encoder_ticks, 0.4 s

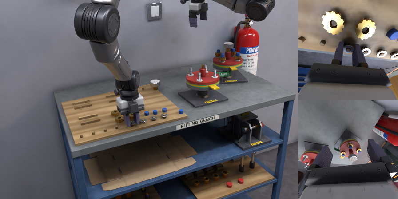R joints 8 22 -22 112 15 -108 0, 417 -243 292, 10 -13 -99, 43 -89 16, 94. L joints -34 37 -32 94 10 -46 36, 53 315 32, 0 0 -100, -7 -100 0, 26. Torso joints 716. Base. Camera -942 685 609, 83 -37 -42, -44 -90 -6
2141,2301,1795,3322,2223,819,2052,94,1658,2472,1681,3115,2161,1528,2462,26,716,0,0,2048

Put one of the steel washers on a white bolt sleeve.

2141,2302,1795,3323,2223,819,2052,94,1626,2500,1686,3233,2145,1449,2500,18,716,0,0,2048
